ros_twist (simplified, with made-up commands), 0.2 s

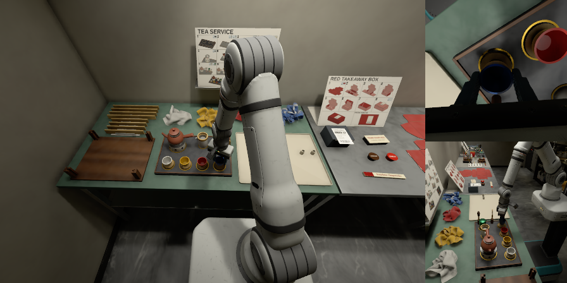R 473 127 72, -1 0 -100, 43 90 0, 48. Base. Camera 0 152 806, 63 1 -78, 2 -100 0

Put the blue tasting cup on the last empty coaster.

twist: {linear: {x: 0.006, y: -0.004, z: -0.042}, angular: {x: 0.00, y: 0.00, z: 0.02}}
gripper: {position: 0.040}
cmd_vel: {linear: {x: 0.000, y: 0.000}, angular: {z: 0.00}}
